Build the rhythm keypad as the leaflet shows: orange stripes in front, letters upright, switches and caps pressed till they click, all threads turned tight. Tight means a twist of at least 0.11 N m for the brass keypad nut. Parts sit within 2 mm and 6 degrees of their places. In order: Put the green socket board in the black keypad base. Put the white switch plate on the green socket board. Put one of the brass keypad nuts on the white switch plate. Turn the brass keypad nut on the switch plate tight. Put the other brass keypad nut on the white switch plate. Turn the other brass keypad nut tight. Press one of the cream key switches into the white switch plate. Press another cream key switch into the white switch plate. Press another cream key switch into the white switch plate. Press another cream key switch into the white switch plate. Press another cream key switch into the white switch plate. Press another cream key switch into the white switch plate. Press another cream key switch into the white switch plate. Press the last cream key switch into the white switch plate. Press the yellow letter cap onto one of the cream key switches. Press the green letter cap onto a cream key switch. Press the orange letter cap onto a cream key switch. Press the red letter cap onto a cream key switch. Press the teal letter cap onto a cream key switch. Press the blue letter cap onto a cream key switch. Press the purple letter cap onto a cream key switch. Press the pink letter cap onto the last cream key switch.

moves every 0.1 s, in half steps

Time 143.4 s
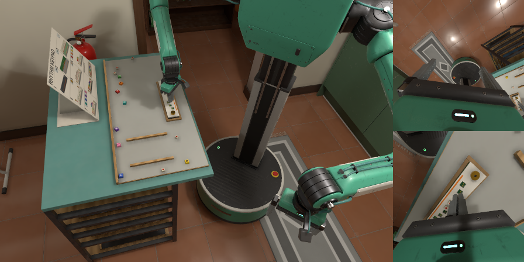C552 R480753499499600500452500412002e468641571 L576695322501600500412501548110e667647356

R489526532500510500500
R497518513
hold
hold
hold
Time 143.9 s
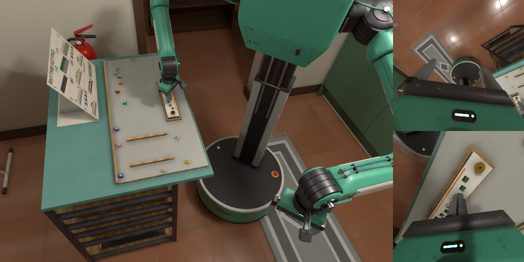C552 R478756501499600500450500413002e469641573 L576696322501600500412501548110e667647356

hold
hold
R506500502
hold
R505500504
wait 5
R504502501500500503500
hold
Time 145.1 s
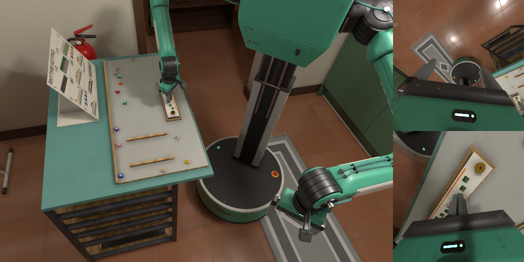C552 R478756501498600500450500413002e470641573 L576696322501600500412501548110e667647356

R504504501
R504508501
R503510502
R503510502
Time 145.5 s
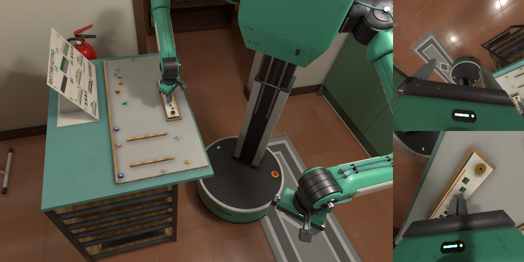C552 R478758501498600501450500414002e471643573 L576696322501600500412501548110e667647356

R503510502
R503510502499500502500
R503514502e495514486
R503518502
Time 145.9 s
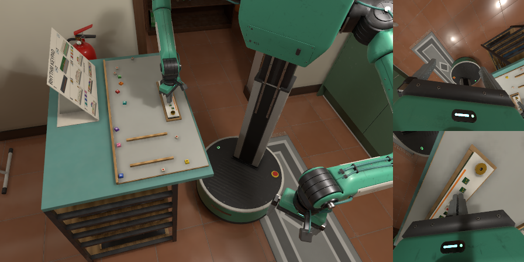C552 R478758501497600500450499414002e471643573 L576695322501600500412501548110e667647356

hold
hold
R504510501
R504504501
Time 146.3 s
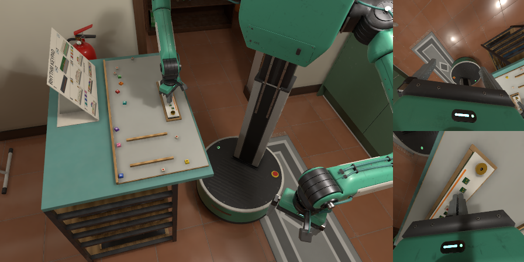C552 R478759501497600501450499414002e471643573 L576696322501600500412501548110e667647356

R504500501
R504496501
hold
hold
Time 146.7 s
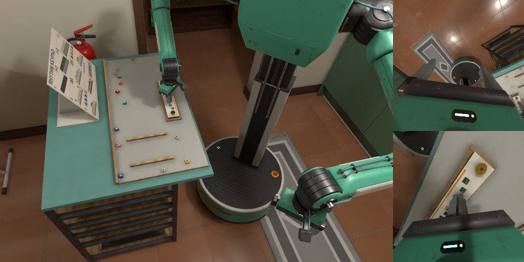C552 R478759501498600500450499414002e471643573 L576695322501600500412501548110e667647356

R504498501500500500510
R504500501500500500507
hold
R503500502
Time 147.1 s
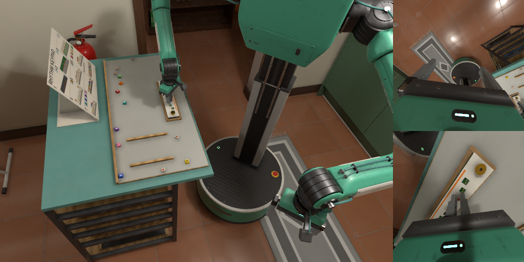C552 R479758501498600500450499414009e471643573 L576695322501600500412501548110e667647356

R503488500
R504474491
R504468458502498501500
R505472424e489550459
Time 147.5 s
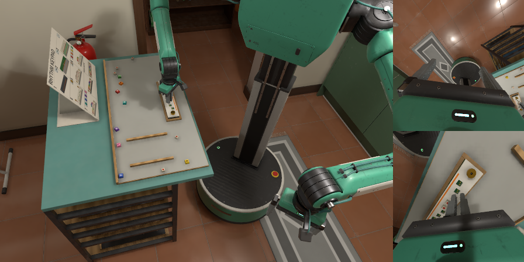C552 R478753494498600500450499413009e470643571 L576695322501600500412501548110e667647356

R505484401500498500500
R504496390
R505500388500498500500
R505500388500496500500
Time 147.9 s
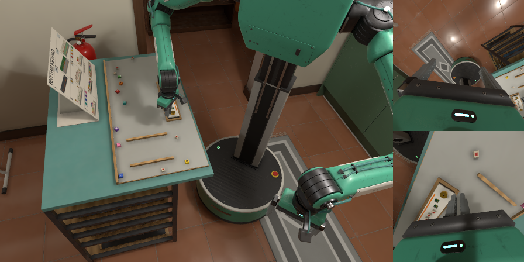C552 R479751469498600501451500413009e472662560 L576696322501600500412501548110e667647356

R505502388
R503502387e504574395
R503500387500498500500
R503500387
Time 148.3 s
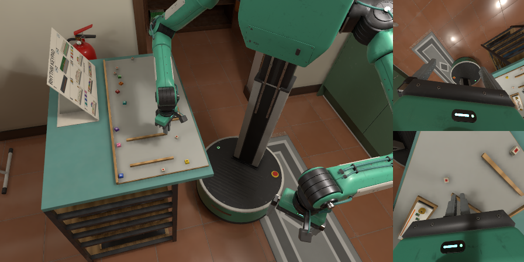C552 R479751444499600501453500412009e475679539 L576696322501600500412501548110e667647356

R505500388498498499500
R505500388
R504500390500498500500
R503502391
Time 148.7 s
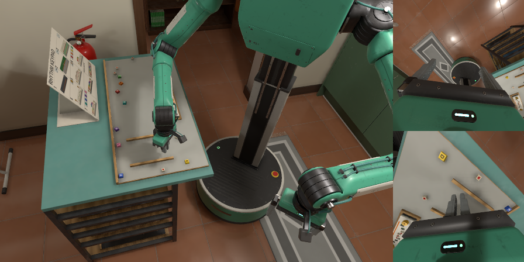C552 R479752418500600501454501411009e478688515 L576696322501600500412501548110e667647356

R503516404499498502500
R504532422
R504538455
R504532485
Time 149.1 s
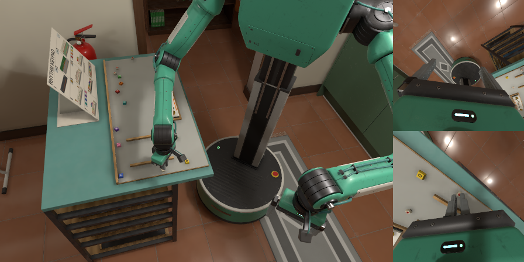C552 R479758404500600501455501411009e482691498 L576696322501600500412501548110e667647356

R503520500
hold
hold
hold
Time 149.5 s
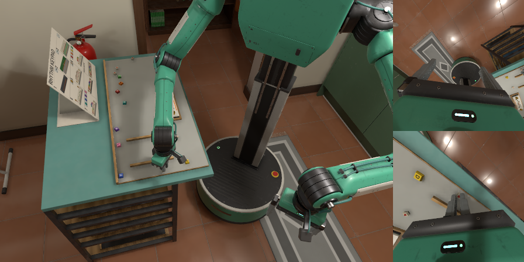C552 R479760404499600501455500411009e483691497 L576695322501600500412501548110e667647356

hold
hold
hold
R500500503
hold
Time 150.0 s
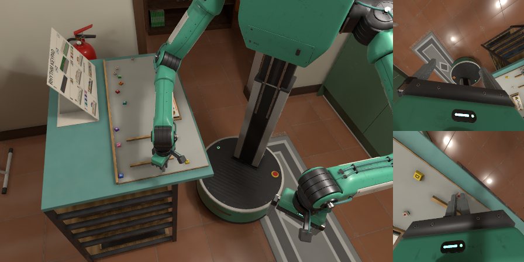C552 R479760404499600500455500411009e482691497 L576696322501600500412501548110e667647356

hold
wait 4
R504506501
R504514501500498500500
R504516501
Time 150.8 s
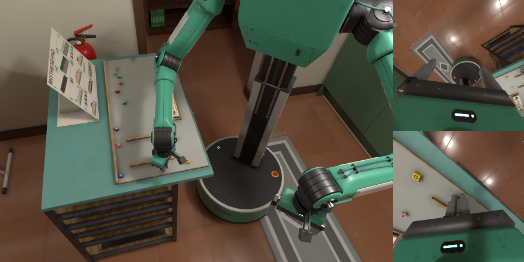C552 R479762404500600500455500410009e483691497 L576696322501600500412501548110e667647356

R503512500
R503508500
R503504502499500502491
R503502502
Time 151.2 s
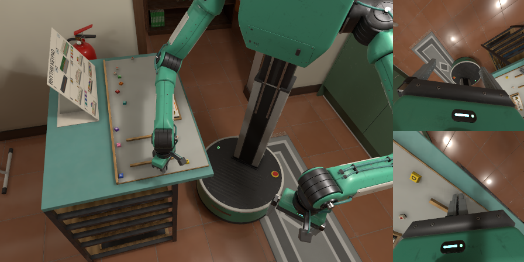C552 R479763404499600500456500410002e483691497 L576696322501600500412501548110e667647356

hold
hold
R502498501
R503484502
R503466510
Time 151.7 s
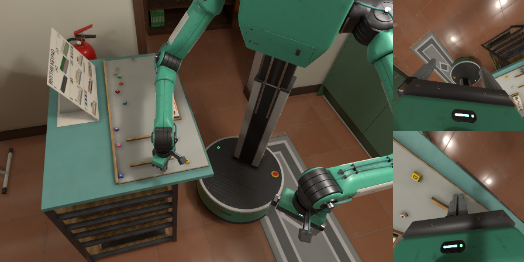C552 R479760404499600500455499410002e483691497 L576696322501600500412501548110e667647356

R504448538500502500500
R505442569
R505464599
R506490618501502498500
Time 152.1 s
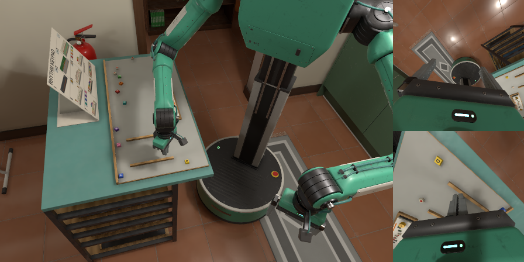C552 R480751421499600499454499411002e478688512 L576695322501600500412501548110e667647356

R507502623
R505502622502502501500
R505502625502504501500
R505502625
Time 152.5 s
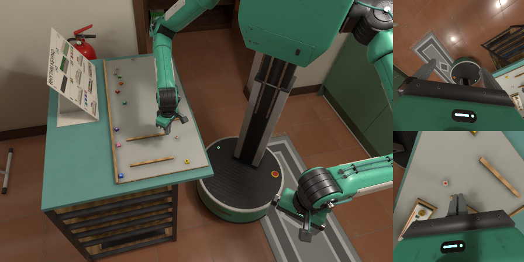C552 R480751445499600500452499412002e475679538 L576696322501600500412501548110e667647356

R505502622
R507500623500502500500
R507500623500504500500
R505502622
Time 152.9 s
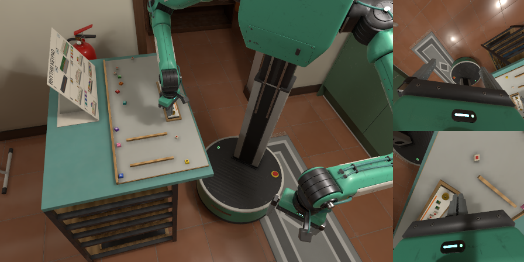C552 R481751476499600499451499413002e472662560 L576695322501600500412501548110e667647356

R506508618502502501500
R506512608
R504522574503502500500
R504528538
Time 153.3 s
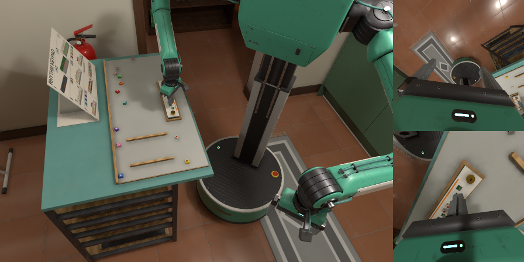C552 R481754494499600500450499413002e471645571 L576695322501600500412501548110e667647356

R503520515
R504506505
hold
hold
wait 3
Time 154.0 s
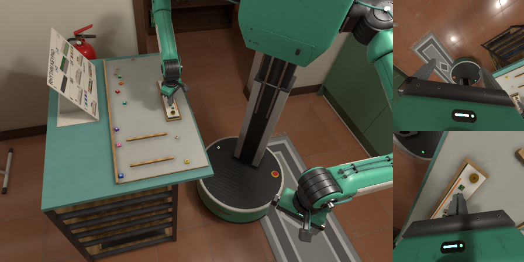C552 R481756496499600500450500414002e472646572 L576696322501600500412501548110e667647356

R504502501501498498500
R504502501501498496500
R504506501
R504508501
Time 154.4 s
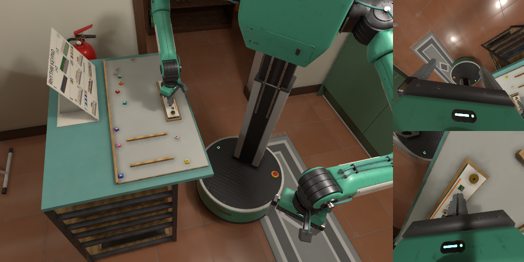C552 R481757496501600501450501413002e471646571 L576696322501600500412501548110e667647356

R506508502
R505508504
R503510502e491510486
R504510501
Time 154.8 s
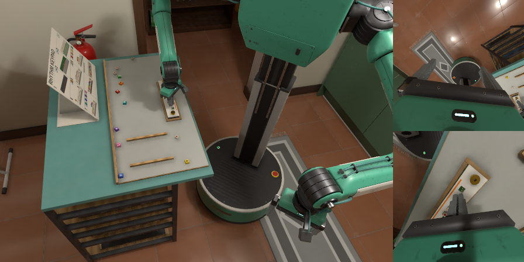C552 R481758496501600501450501413002e472647571 L576696322501600500412501548110e667647356

R503514502
R503516502
R503516500
hold
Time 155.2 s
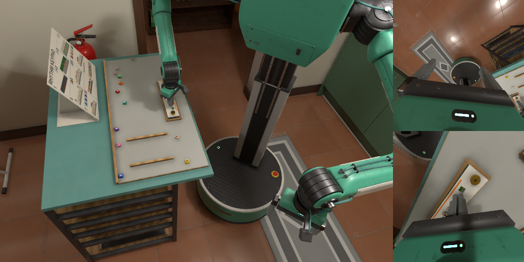C552 R481759496500600501450501413002e472648570 L576695322501600500412501548110e667647356

R503510500
R504504501
R504500501
R504496501
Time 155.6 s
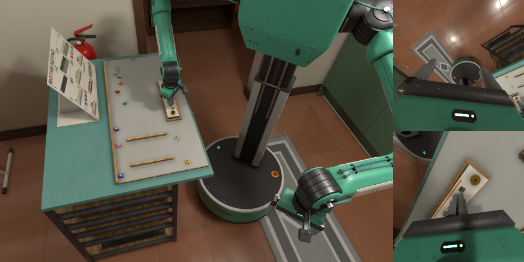C552 R481759496501600501450501413002e471648571 L576696322501600500412501548110e667647356

hold
hold
R503496500
hold
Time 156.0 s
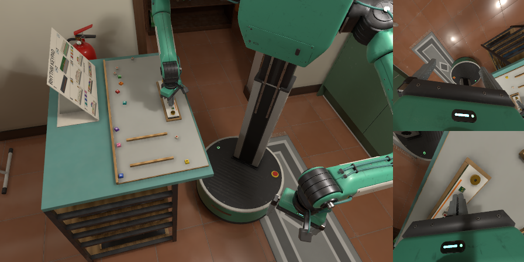C552 R481759496501600501450501413002e471648571 L576695322501600500412501548110e667647356

R503496500500500500510
R503498500500500500507
R503502502
hold
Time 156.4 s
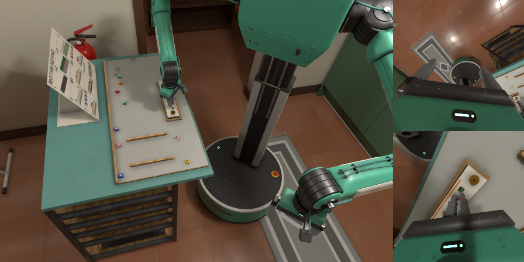C552 R481758495501600501450501413009e471647570 L576696322501600500412501548110e667647356

hold
R506488502500498500500
R508474493499494502500
R511470468499484502500
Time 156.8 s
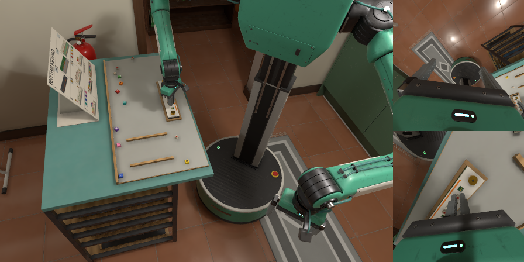C552 R482755494501600500454501411009e470646570 L576695322501600500412501548110e667647356

R516472442502472501500
R521482423502462501500
R524496413500458500500
R524502410497458500500
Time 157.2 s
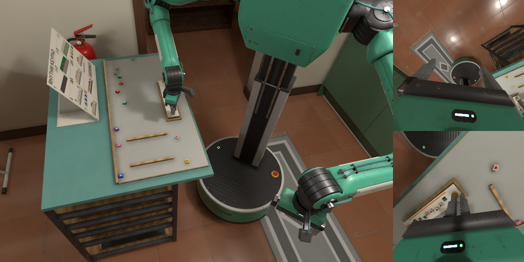C552 R486751476500600501481501402009e470657562 L576696322501600500412501548110e667647356

R524502410499456502500
R525500411499456502500
R524502413499458502500e496554416
R520520427500464500500
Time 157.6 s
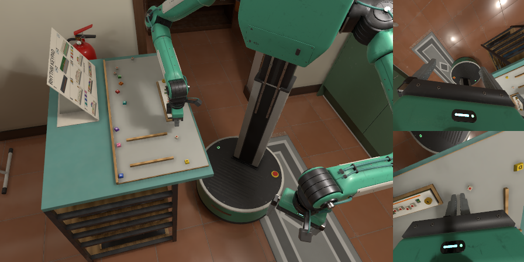C552 R490752456499600500514500401009e471671546 L576695322501600500412501548110e667647356

R516536442500472500500
R513538467500484500500
R506532489
R503518500
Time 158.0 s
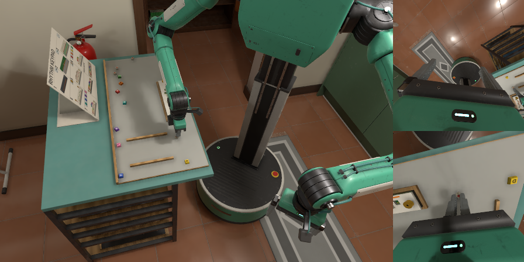C552 R491760449500600501524501403009e473678537 L576696322501600500412501548110e667647356

R503506502
R503502502499500502500
hold
hold
hold
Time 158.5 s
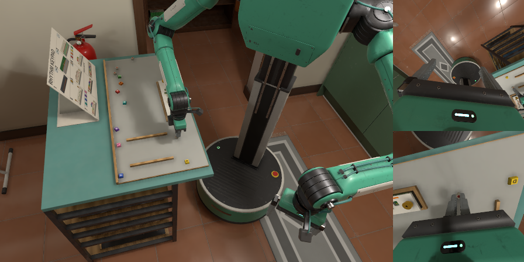C552 R491760449499600500524500403009e473678537 L576696322501600500412501548110e667647356

hold
hold
R503508502
R503514502
R504516501
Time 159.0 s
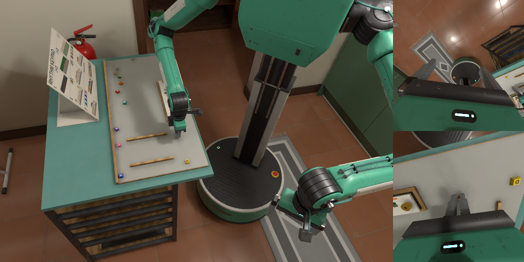C552 R491762450499600500524500403009e474678537 L576696322501600500412501548110e667647356

R503514500
R503510500
R504506501500500500491
hold
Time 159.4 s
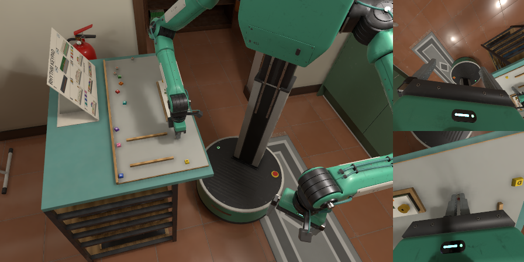C552 R491763449499600500524500403002e475679537 L576695322501600500412501548110e667647356

hold
hold
R503500502
R503486502
R502466507500502500500
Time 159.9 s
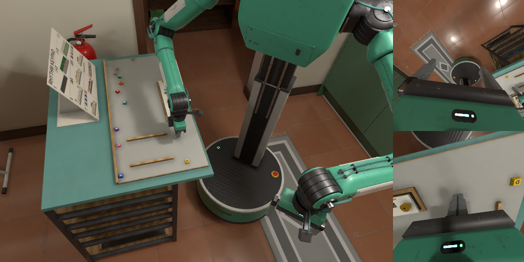C552 R491761450499600500523500403002e474679537 L576696322501600500412501548110e667647356

R498450529500514500500
R494444558500530500500
R491464581500542500500
R488490594502548501500
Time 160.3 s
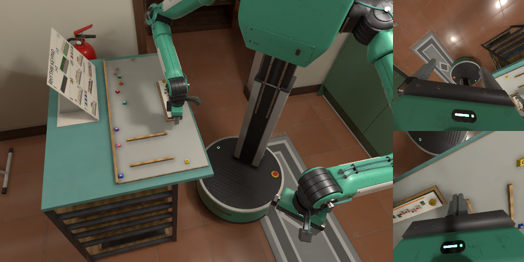C552 R489751463500600500498500400002e471670549 L576695322501600500412501548110e667647356

R486500600502552501500
R485502599500554500500
R487506593500550500500
R489512587503544500500e494446541
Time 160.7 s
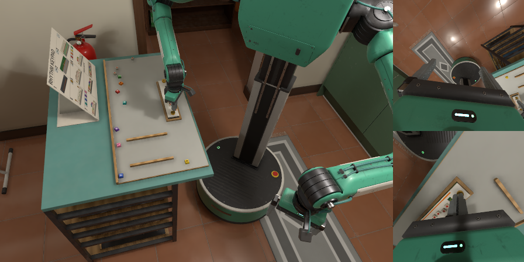C552 R485752485500600500460500408002e472655565 L576696322501600500412501548110e667647356

R494520561503532500500e498472519
R499526532502516501500e505500504
R502518511
R503506502
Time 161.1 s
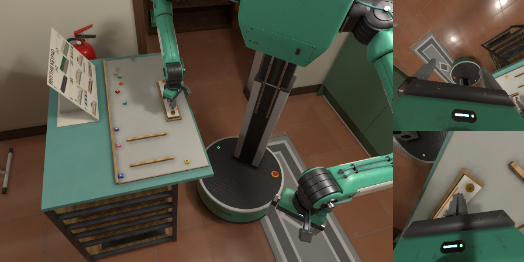C552 R484756491499600501450500413002e473651569 L576696322501600500412501548110e667647356

R503502502500500500500
hold
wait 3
R504500501
hold
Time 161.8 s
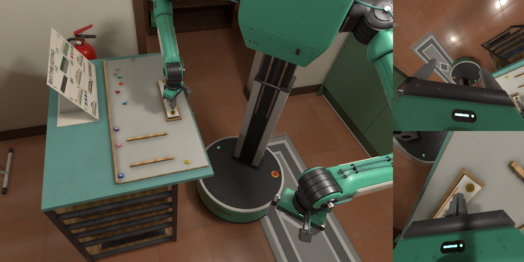C552 R484756491500600501450500413002e473651570 L576696322501600500412501548110e667647356

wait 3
R503502502
R503504502498500499500
R504508501
R503508502
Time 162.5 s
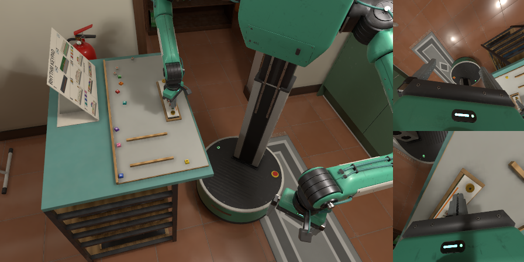C552 R484757491500600500450500413002e473651570 L576696322501600500412501548110e667647356

R503508502
R504510501
R504510501
R504510501500500500500
